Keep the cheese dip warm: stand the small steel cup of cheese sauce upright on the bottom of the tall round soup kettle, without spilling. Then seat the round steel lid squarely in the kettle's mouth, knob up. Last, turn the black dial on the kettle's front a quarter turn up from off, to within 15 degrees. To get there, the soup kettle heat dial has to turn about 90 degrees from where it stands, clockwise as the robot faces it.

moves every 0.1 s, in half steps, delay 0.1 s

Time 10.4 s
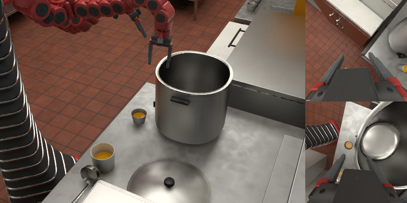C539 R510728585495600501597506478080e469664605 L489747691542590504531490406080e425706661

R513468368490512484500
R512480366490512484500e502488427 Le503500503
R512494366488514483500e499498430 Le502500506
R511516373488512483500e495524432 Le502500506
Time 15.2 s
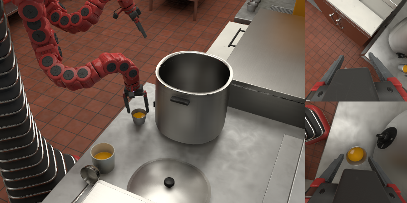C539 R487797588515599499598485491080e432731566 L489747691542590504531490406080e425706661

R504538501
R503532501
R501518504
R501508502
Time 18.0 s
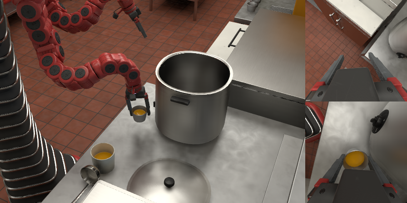C539 R490789570515599499598484487070e432727558 L489747691542590504531490406080e425706661

R512474366499510498500e504486456
R513464368497512499500
R512458371497512499500
R517444380497514499500
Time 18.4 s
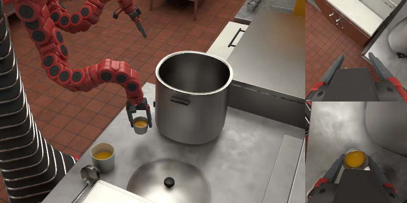C539 R493785547515599498597485481070e433723550 L489747691542590504531490406080e425706661

R525430390497514499500
R535414405496514499500
R545400423496514499500
R550386444496514499500
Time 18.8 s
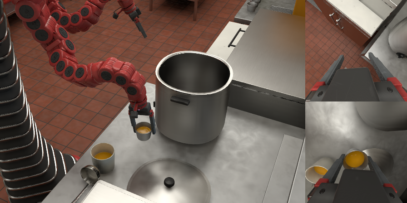C539 R498772529515599497595485473070e442712547 L489747691543590504531490406080e425706661

R551380463497514499500
R549372483497512499500
R547368496497512499500e584390547
R543368515497512499500e582380565
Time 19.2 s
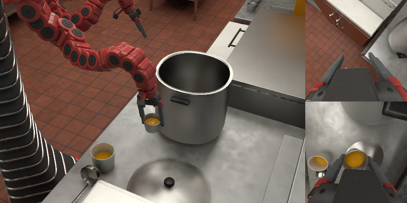C539 R508751523515599495592484465070e456695552 L489747691542590504531490406080e425706661

R537372532498510501500e573374576
R532378548498508501500e561378578
R534386560e556382580
R534412579498498501500e542394585 Le501500502
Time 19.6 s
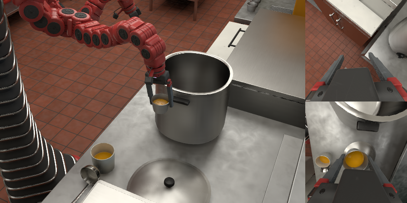C539 R513732529515599494590484461070e465679561 L489747691542590504531490406080e425706661

R539438594498490501500e533410588 Le501502504
R542466613498484501500e527442588
R544482625500478500500e523474583 Le505504507
R548488630500476500500
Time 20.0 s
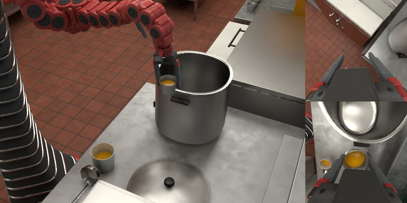C539 R521723546515599495593484466070e471663576 L489747691542590504531490406080e425706661

R548494630500474500500
R545494628500474500500
R544494626499474498500
R540494615501478497500
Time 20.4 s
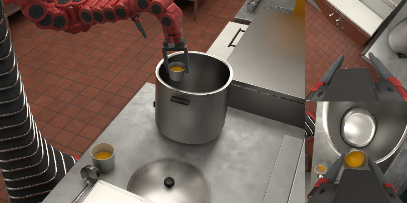C539 R530722568515599497597484481070e475662590 L489747691542590504531490406080e425706661

R536494602502480499500
R525494576502486499500e519492531 Le501500504
R514496552500490500500e515496520
R505496526
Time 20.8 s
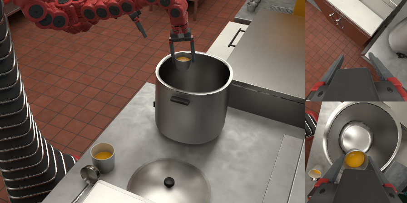C539 R537721586516599499598484493070e478661600 L489747691542590504531490406080e425706661

R500498513500496500500
hold
hold
hold
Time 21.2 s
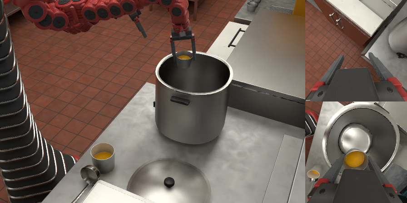C539 R537722587516599499599484495070e479661601 L489747691542590504531490406080e425706661

hold
hold
R496512501
R496530501
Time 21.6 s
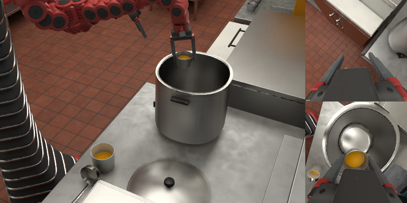C539 R537722587516599499599484495070e479661601 L489747691542590504531490406080e425706661

R496558501
R496578501
R496600501
R496614501
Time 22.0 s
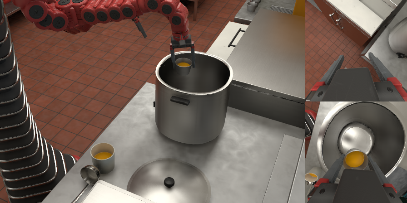C539 R537735587515599499599485495070e479669601 L489747691542590504531490406080e425706661

R496622501
R496624501
R496624499
R496624499
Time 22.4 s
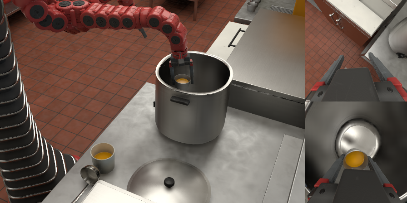C539 R537755587515599499599485495070e479679601 L489747691542590504531490406080e425706661

R496624499
R496616501
R498598501
R496582501
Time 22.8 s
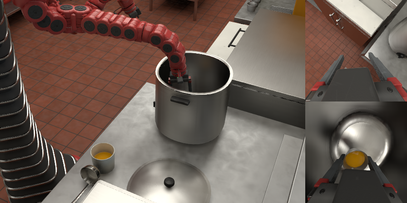C539 R537779587515599499599485495070e480695598 L489747691542590504531490406080e425706661

R497556503
R497540503
R496526501
R496520501
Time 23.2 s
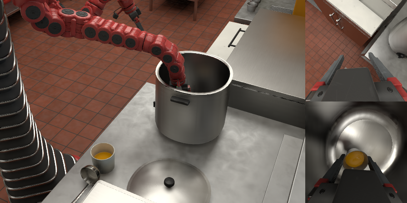C539 R537788587515599499599485495070e480701597 L489747691542590504531490406080e425706661

R496510501
hold
hold
hold
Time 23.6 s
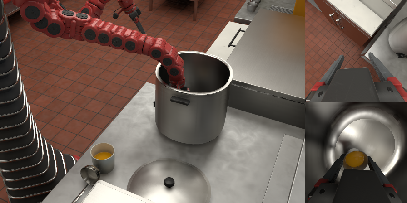C539 R537791587516599499599484495070e480704596 L489747691542590504531490406080e425706661

hold
hold
hold
R494494502
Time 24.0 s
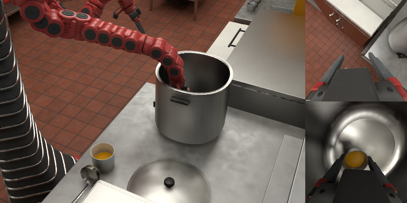C539 R537791587516599499599484495070e480704596 L489747691542590504531490406080e425706661

hold
hold
hold
hold
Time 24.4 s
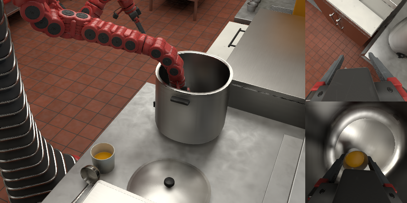C539 R537790587516599499599484495070e480704596 L489747691542590504531490406080e425706661

hold
hold
hold
R496494501500500500510
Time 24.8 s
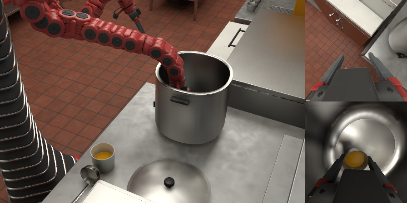C539 R537790587516599499599484495070e480704596 L489747691542590504531490406080e425706661

hold
hold
hold
R494494500
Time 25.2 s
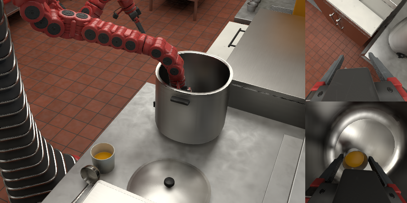C539 R537790587515599499599485495080e480704596 L489747691542590504531490406080e425706661

R492478501
R490460501
R489442504
R486432503500500500500
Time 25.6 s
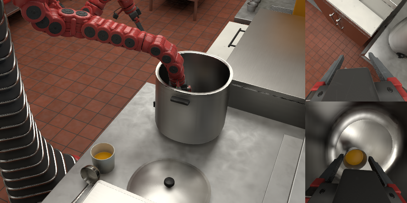C539 R537785587516599499599484494080e479699598 L489747691542590504531490406080e425706661

R488416502
R494396500e496434514
R499378498e500428513
R497368499
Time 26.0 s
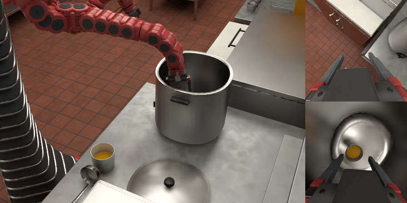C539 R536771587517599500598483494080e478690600 L489747691542590504531490406080e425707661

R500360500
R498360501
R500360500
R497364499
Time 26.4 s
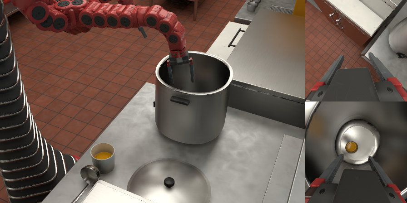C539 R536748587517599500598483495080e477678602 L489747691542590504531490406080e426707661

R493390487502506499500
R487426475504514494500
R479482459509524488500
R473522446511532483490
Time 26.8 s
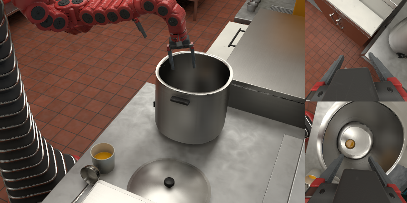C539 R536730584521598501597480487080e475669600 L489747691542590504531490406080e426707661

R476534443509532482500e455558463 Le503500503
R482526455505524485500e461580450
R490512465502516489500e472588431 Le501496504
R488520479504510492500e473590416
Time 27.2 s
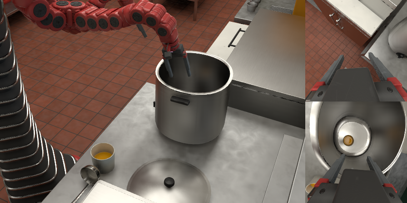C539 R533735575530595501591471471070e467681592 L489747691542590504531490406080e425707661

R483524483504510494500e473574418
R481528483504510494500e470560428
R478534467507518489500e457562413
R472542450511528483500e438572388
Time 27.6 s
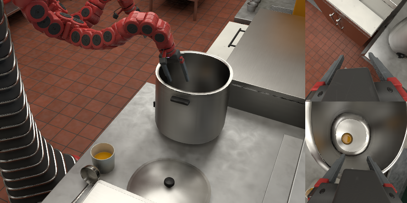C539 R531739571535594500587468464070e461693578 L489747691542590504531490406080e425707661

R466554433514534478500e419578378
R463560430515536478500e412578389
R460568427515536476500e412584401 Le502502506
R460568427517536475500
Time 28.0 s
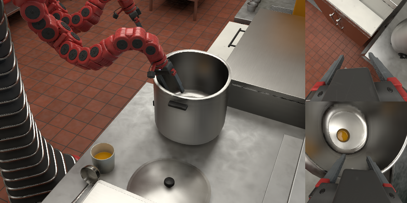C539 R526747561544590498575462446068e452702563 L489747691542590504531490406080e425707661

R462568427516536473500
R466564427513536470500
R468562426510536469500
R469564424510536469500
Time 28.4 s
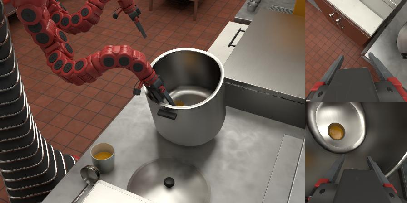C539 R520756549554584494555459427070e437712551 L489747691543590504531490406080e425706660

R506502500500498500500
R522500514497492503500 L513504493
hold
R503510490494504496500
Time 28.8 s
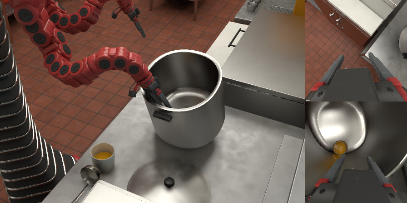C539 R519756547551586494553463423070e436712549 L490747691542591504531490406080e426707661

L491492499
R493508492 L488490496
R497506492 L493496498
R502502495 L498500501
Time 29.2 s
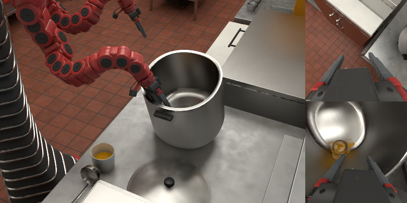C539 R518756547551586493552463423070e436713549 L489746691543590504531490406080e425706660

R506502498 L501500502
R504500499
R501500497
R501498497
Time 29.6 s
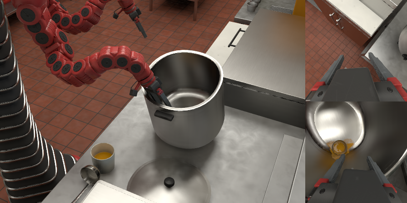C539 R519756547551585493552462423070e436712549 L489747691542590504531490406080e425707661

R499498498
R500496500
R500496500
hold
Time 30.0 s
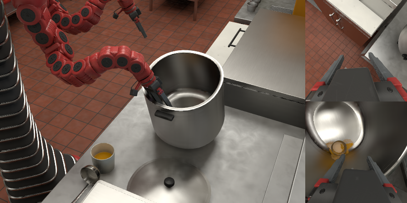C539 R519755547552585492551461423070e436712549 L489747691542590504531490406080e425706660

hold
hold
hold
hold
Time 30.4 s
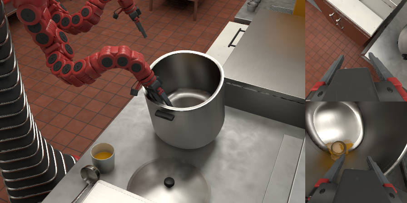C539 R520755547553585492551461423070e436712549 L489747691542590504531490406080e425706660

hold
hold
hold
hold
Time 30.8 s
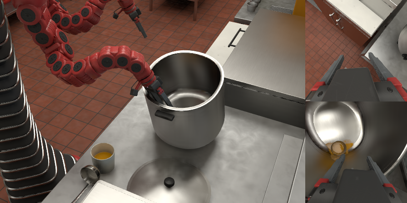C539 R520755547553585492551461423070e436712549 L489747691542590504531490406080e425706660

hold
hold
hold
hold
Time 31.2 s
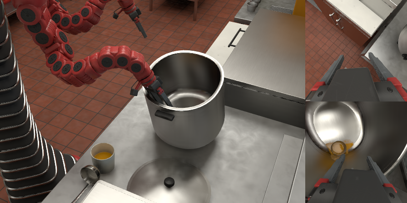C539 R520755547553585492551461423070e436712549 L489747691542590504531490406080e425706660

hold
hold
R499498503497496497500
R503496508496496499500
